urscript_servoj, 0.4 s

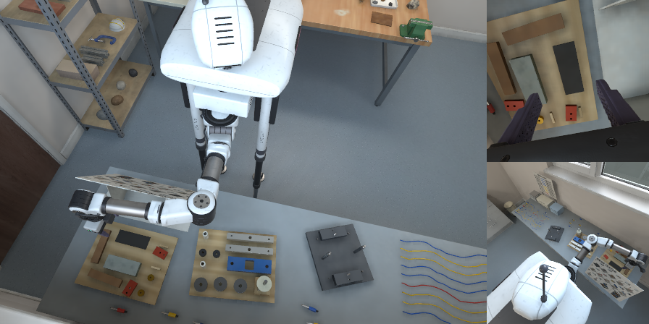R joints -11 99 85 93 81 95 7, 673 -317 199, 0 1 -100, -100 1 0, 70. Torso joints 672. Base. Camera 890 210 1284, -48 -8 -87, -22 97 3
servoj([-0.1888, 1.7240, 1.4877, 1.6277, 1.4146, 1.6545, 0.1277])
rq_move(93)
set_torso([0.672])
set_base([0.000, 0.000, 0.0000])

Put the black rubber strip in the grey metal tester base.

servoj([-0.2295, 1.5899, 1.6154, 1.6895, 1.5594, 1.5345, 0.1270])
set_base([0.000, 0.000, -0.0002])
